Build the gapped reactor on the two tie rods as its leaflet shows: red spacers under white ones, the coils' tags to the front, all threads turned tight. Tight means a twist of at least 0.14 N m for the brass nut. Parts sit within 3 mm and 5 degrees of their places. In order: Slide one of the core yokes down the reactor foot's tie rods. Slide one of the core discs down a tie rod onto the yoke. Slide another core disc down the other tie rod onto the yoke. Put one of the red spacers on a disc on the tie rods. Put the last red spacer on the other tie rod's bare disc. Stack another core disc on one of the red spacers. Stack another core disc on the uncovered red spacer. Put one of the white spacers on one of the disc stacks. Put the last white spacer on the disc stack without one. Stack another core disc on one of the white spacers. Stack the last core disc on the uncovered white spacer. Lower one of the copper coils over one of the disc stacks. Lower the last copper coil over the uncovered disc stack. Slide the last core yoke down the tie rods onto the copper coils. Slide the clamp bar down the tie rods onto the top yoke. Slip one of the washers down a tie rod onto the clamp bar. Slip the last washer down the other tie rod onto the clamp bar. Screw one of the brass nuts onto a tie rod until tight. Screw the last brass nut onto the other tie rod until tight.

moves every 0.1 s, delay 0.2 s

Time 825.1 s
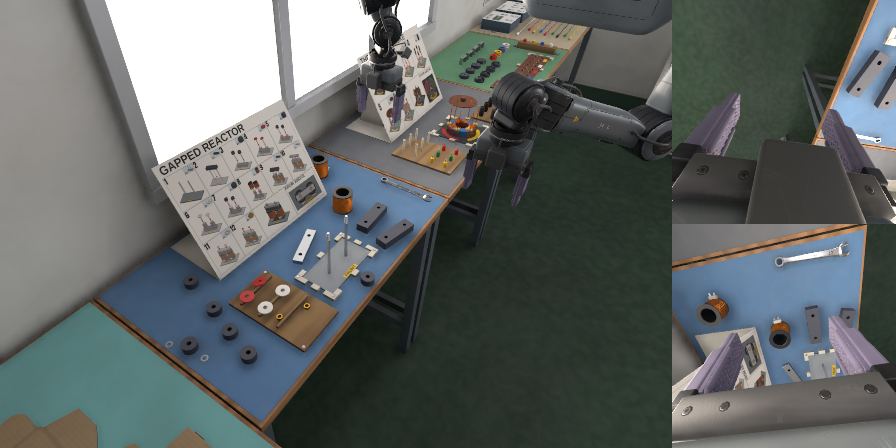C541 R530636516500600500581500442094e517542583 L583642437500600500419500558094e666617456

hold
R500502499499496500500 L497500494498500502500
R500506497499489501494 L493501486494500504500
R500510494498480502500 L487501473488500508500
R501514491497472503490 L482501460482500512500
R501517490497468504500 L478501452479500515500
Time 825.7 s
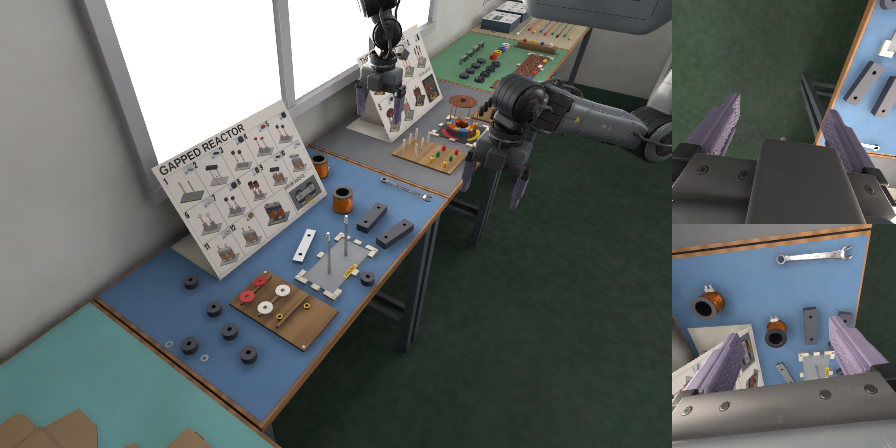C541 R530638515499600499588500452094e516542583 L580642433495600493419500558094e666617454

R500518490497466505493 L476501449477500517500
R500518490497466506500 L475499450477500517500
R500518490497466506496 L476499452478500516500
R500517489498465506500 L481498461482501513500
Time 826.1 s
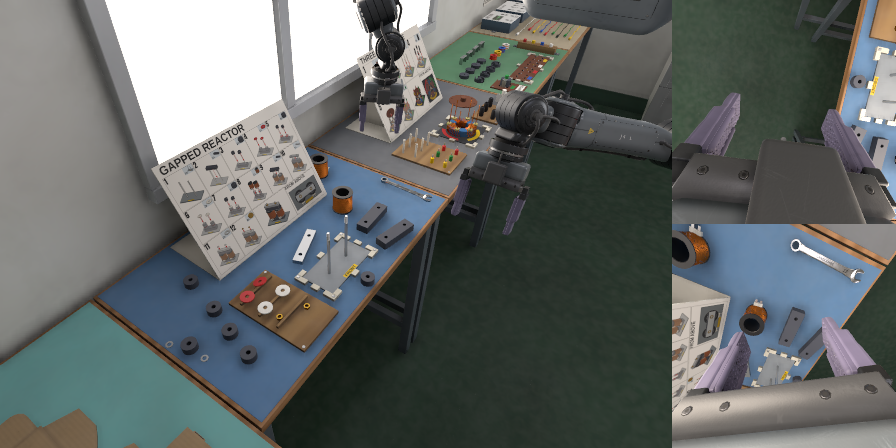C541 R530646511494600493600506500080e517547582 L570642412474589462419501558094e672614438

R500517490498465507496 L488498473488501509500
R501518490498466508500 L493500486493500505500
R501518491499466509496 L497500495
R500517490500466509500
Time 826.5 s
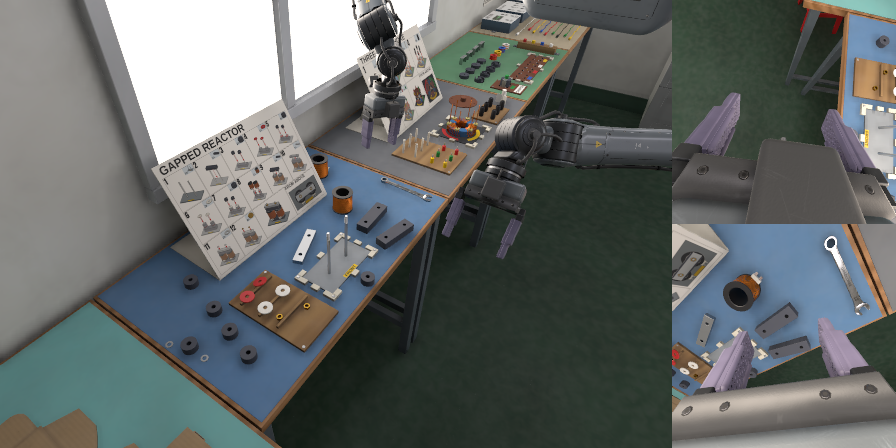C541 R530654506490598485585516550072e517552581 L563642396460572443419500558094e675606421

R500517490500466509496
R500517490500466510500
R501517490500467511496
R501518490501467512500
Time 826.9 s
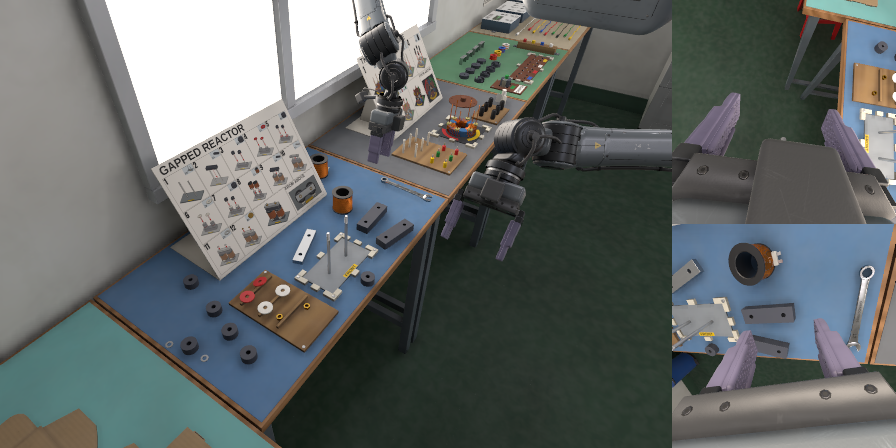C541 R530662502486597479545525586064e518558581 L562642396459571442419500558094e674604419

R500517490501467512496
R500517490501467512500
R500517490502467513495
R501517490502467514500
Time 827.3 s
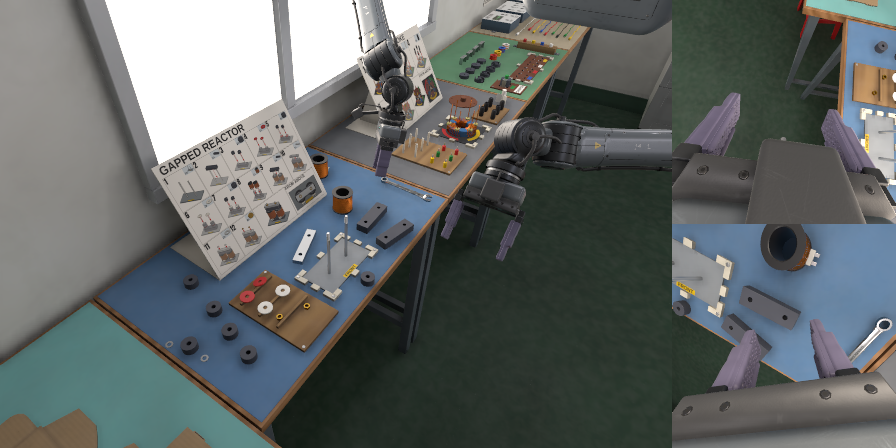C541 R530670497481594472493527596056e520564580 L563642396459571442419501558094e674604419

R501517489502468515497
R500517490503469515500
R500516490504469515500
R500514492503474513500
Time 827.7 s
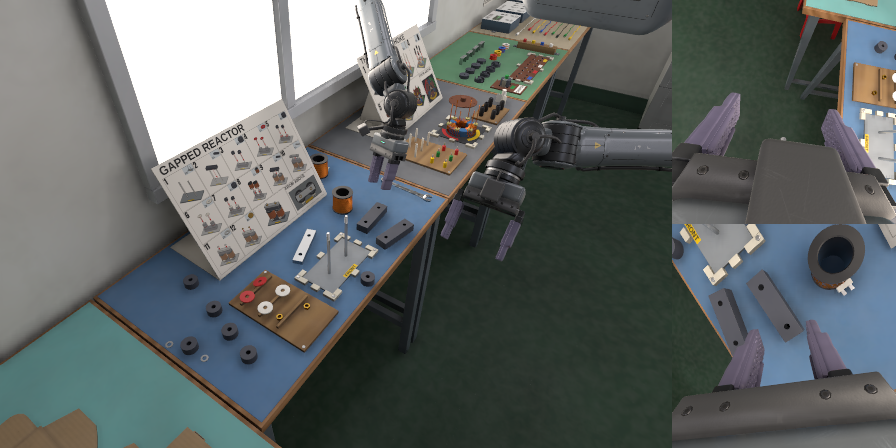C541 R530678492477591466443516581048e522570579 L562642396459571442419501558094e674604419

R501510494502482509500
R500505497501490505500
R500502499500496502497
hold
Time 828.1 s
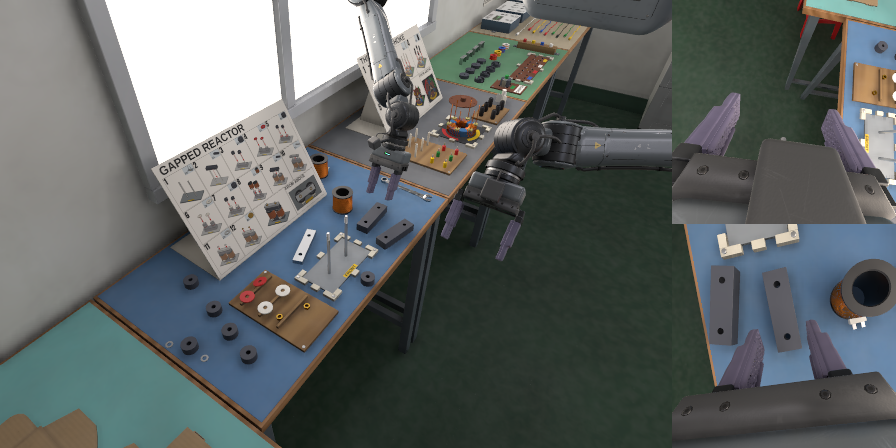C541 R530683489474589461418501557048e524576577 L563642396459571442419501558094e674604419

hold
hold
hold
hold
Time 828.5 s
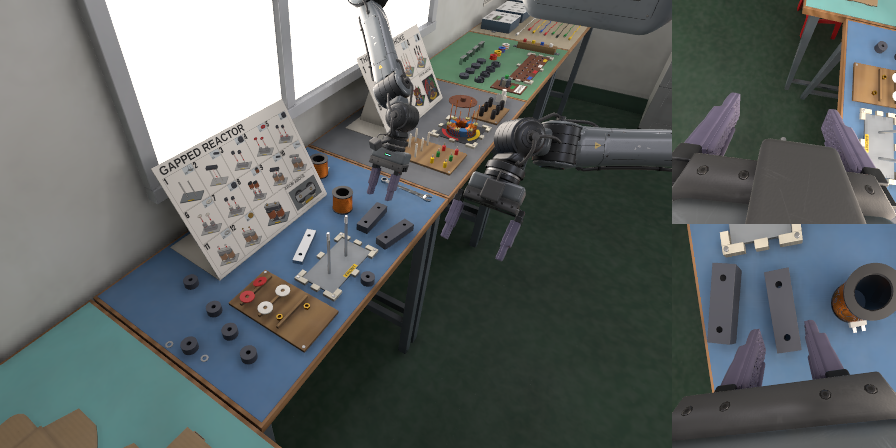C541 R530683489474588461417500556045e524576577 L562642396459571442419501558094e674604419

R500508500
R500517500
R501524500
R500527500
R500521500
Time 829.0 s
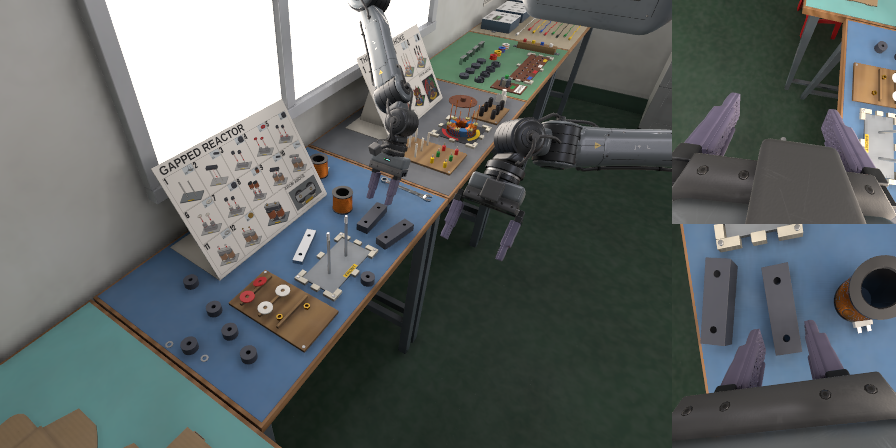C541 R530688489474588461417500556045e525578576 L563642396459571442419501558094e674604419

R500512500
R500506500
hold
hold
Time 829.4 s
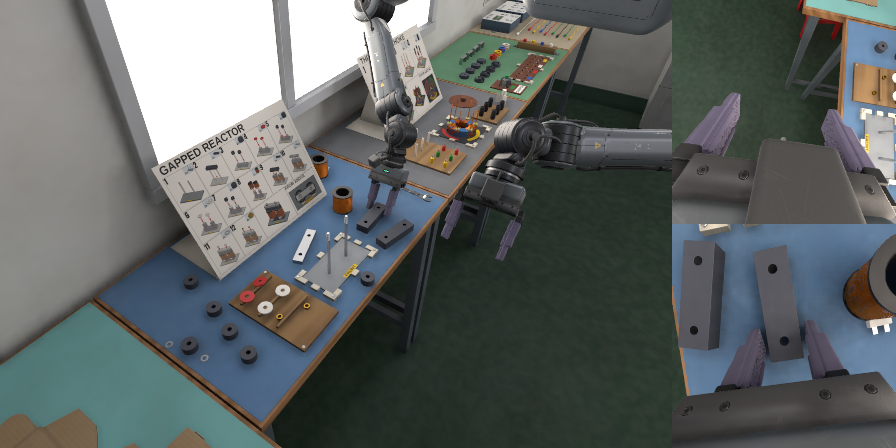C541 R530696489474588461417500556045e528584573 L562642396459571442419501558094e674604419

R499499500500500500479
hold
R500500500
hold
hold
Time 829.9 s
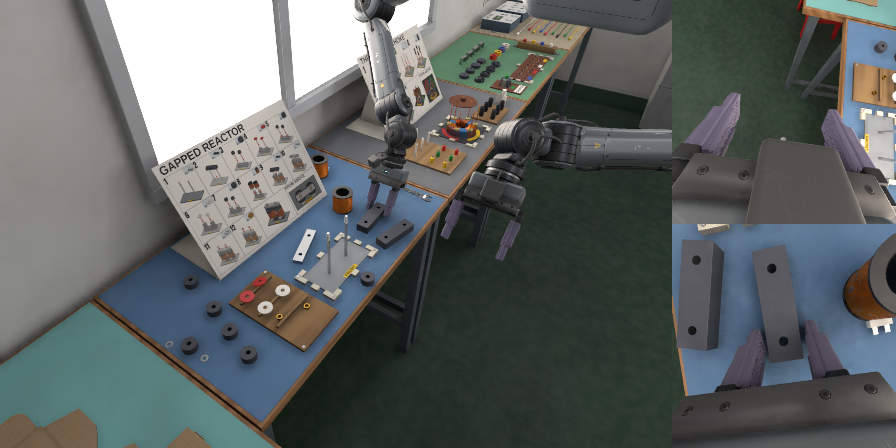C541 R530697489474588461417500556041e528585573 L562642396459571442419501558094e674604419

hold
R500499500
R500491500
R500479500
R497465497
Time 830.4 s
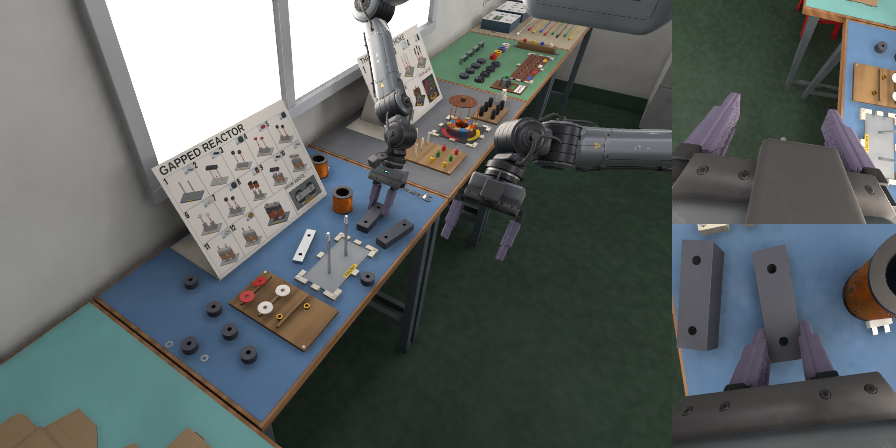C541 R530697489474588461417500556034e528584573 L562642396459571442419501558094e674604419

R496455495
R494451489
R491452483
R486455475500501500500
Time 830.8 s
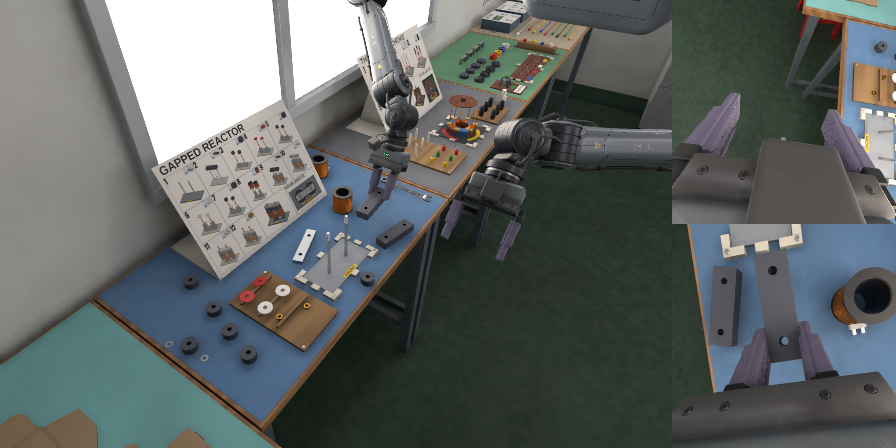C541 R530680488474589461417500556034e524576576 L563642396459571442419500558094e674604419

R482458469
R480462464499501501500e491499480
R479464461
R478465460
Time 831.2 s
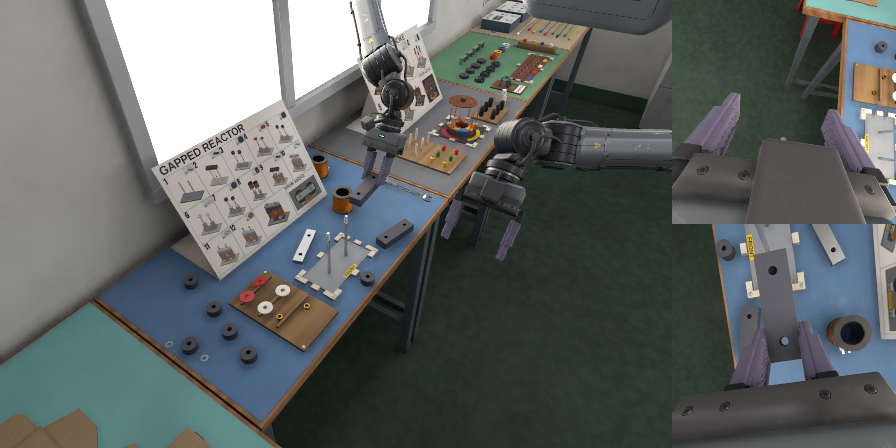C541 R523661477474589462417500556034e519569574 L563642396459571442419501558094e674604419

R478466460500501500500
R478469461
R479474462499501501500
R483491469
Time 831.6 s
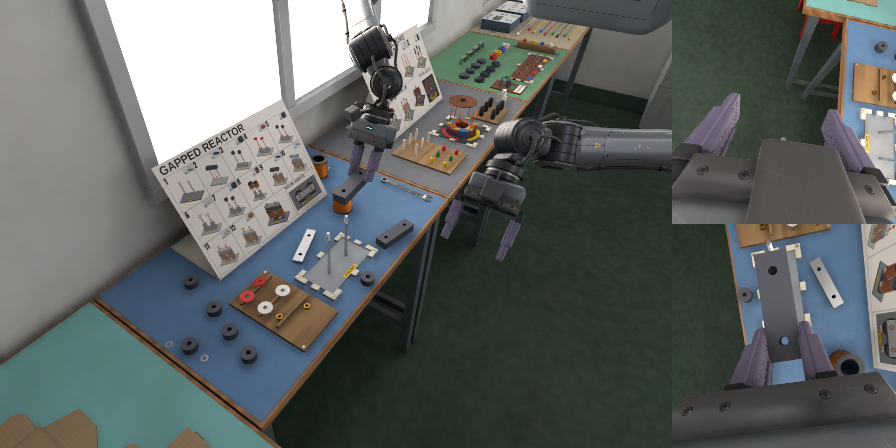C541 R514647460474589462418500557034e516572561 L563642396459571442419501558094e674604419

R487510477
R493530487
R497540495
R500535500
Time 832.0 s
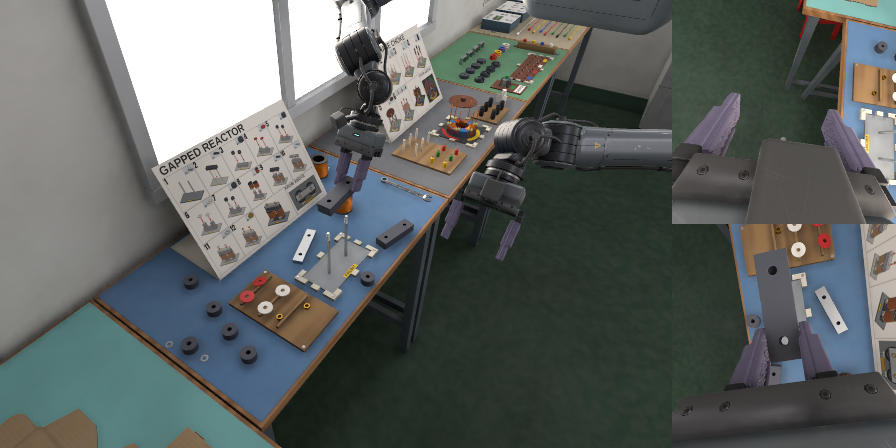C541 R506646447473589462418500558034e515576549 L562642396459571442419501558094e674604419

R500524501
R499512501
hold
R500499500
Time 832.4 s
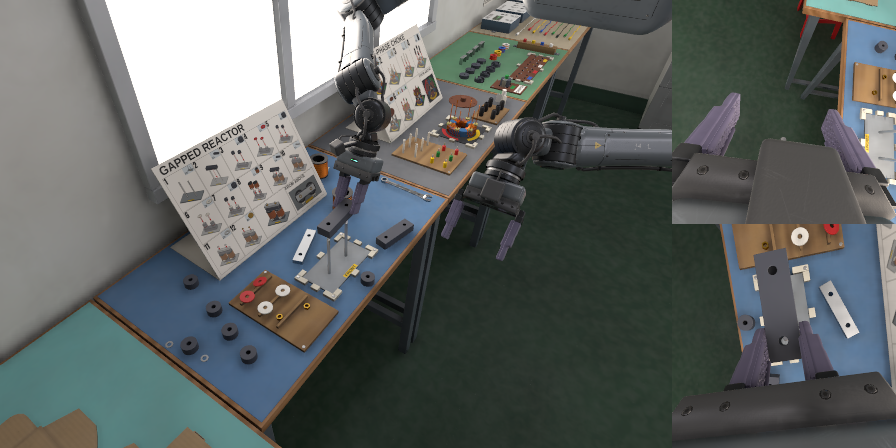C541 R506660447473589462418500558034e518581548 L563642396459571442419501558094e674604419

hold
R500499500499500500500
R500501499498500499500
R499502498497500499500
R499503498497500499500
R500504500
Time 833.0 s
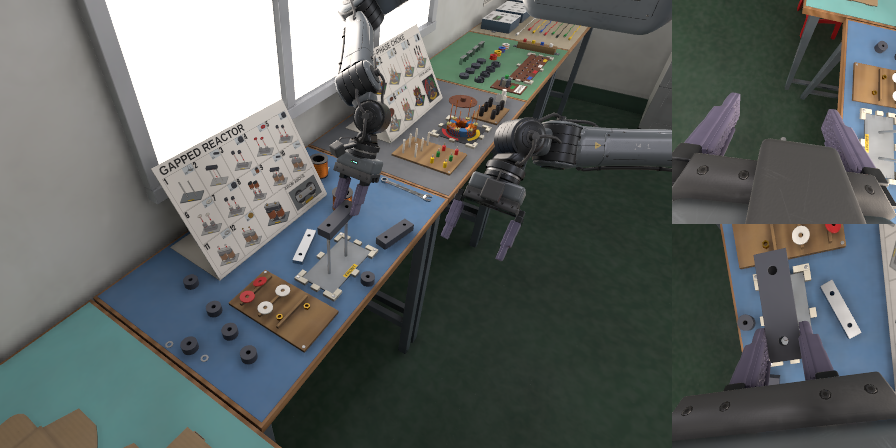C541 R506661447474588461419501558034e518582549 L563642396459571442419501558094e674604419

R501504500
R500503500
R500502500500500500500
hold
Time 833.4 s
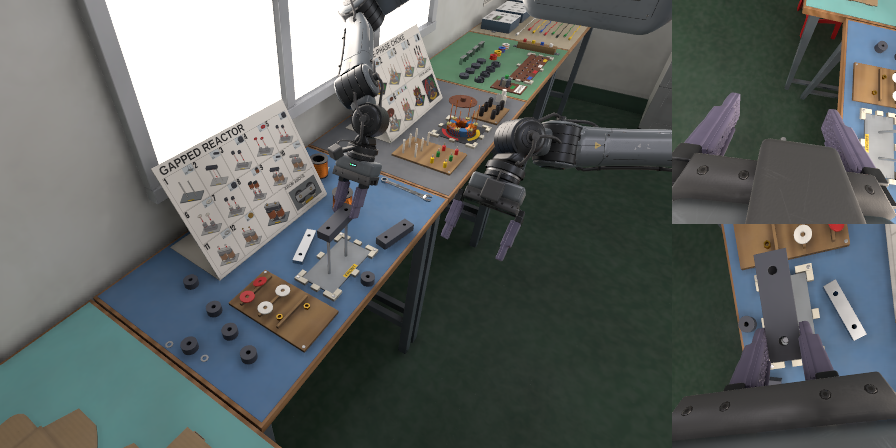C541 R506663446474588459419503558034e519582549 L563642396459571442419501558094e674604419

hold
hold
R500506500
R500514500
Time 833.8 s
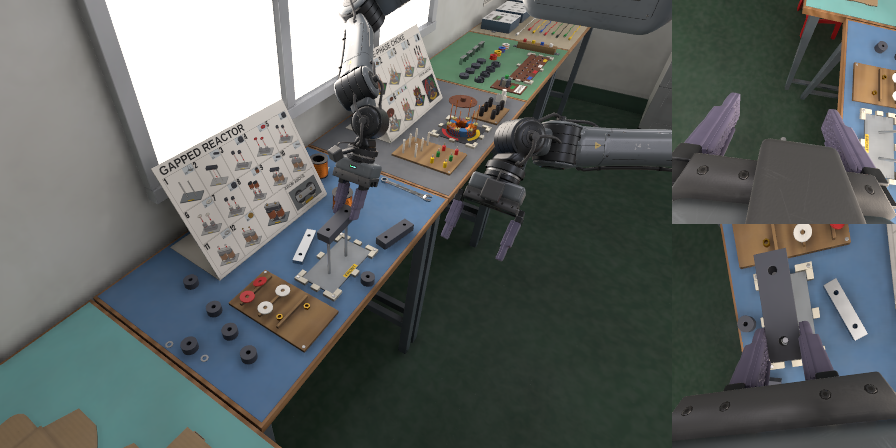C541 R506664446475588460419503558034e519582549 L563642396459571442419501558094e674604419

R500522500
R500526500
R500528500
R500528500
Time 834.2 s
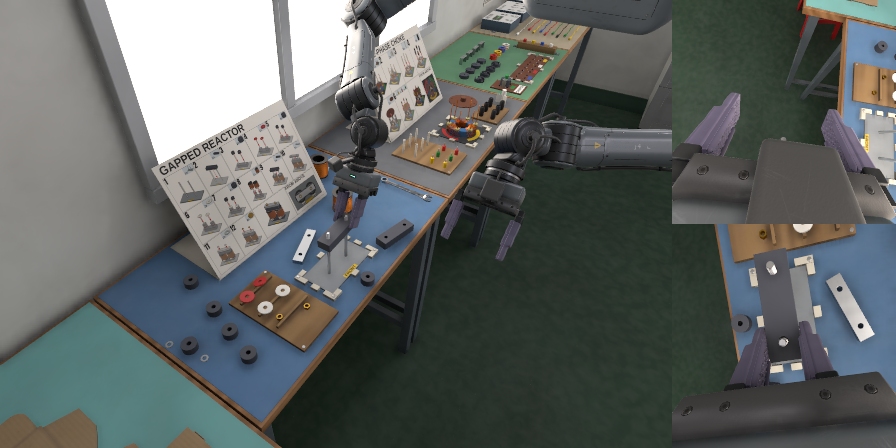C541 R506670446475588460419503558034e520585548 L562642396459571442419501558094e674604419

R500529500
R500528500
R501526500
R500523500
